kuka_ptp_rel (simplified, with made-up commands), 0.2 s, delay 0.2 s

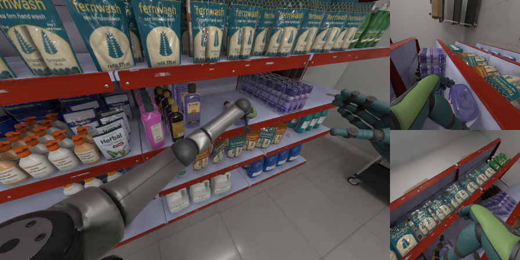R joints 30 21 3 127 69 -50 63, 497 -123 322, 13 99 8, 92 -15 35, 96, tips 15 -12 123, 21 106 124, 4 106 125, -13 107 122, -28 104 102. L joints 69 1 -36 43 17 -51 -37, 849 106 45, 54 46 -71, -65 76 0, 96, tips 15 12 123, 21 -104 125, 4 -106 126, -13 -107 121, -29 -104 102. Camera 127 41 465, 70 37 -61, 47 -88 0

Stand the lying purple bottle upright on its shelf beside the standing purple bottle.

R: PTP_REL {A1 0.08, A2 -0.06, A3 -0.13, A4 -0.16, A5 -0.07, A6 0.03, A7 -0.07}
L: PTP_REL {A1 1.27, A2 -0.73, A3 0.33, A4 -4.18, A5 1.02, A6 2.43, A7 -1.68}
L: GRIP(82.2)
L: SET_thumb({thumb_x -0.1, thumb_y 0.3, thumb_z 0.7})
L: SET_index({index_x -0.5, index_y 1.2, index_z 0.2})
L: SET_middle({middle_x 0.0, middle_y 9.2, middle_z 0.0})
L: SET_ring({ring_x 0.0, ring_y 10.0, ring_z 0.1})
L: SET_little({little_x 0.6, little_y 6.6, little_z 3.3})
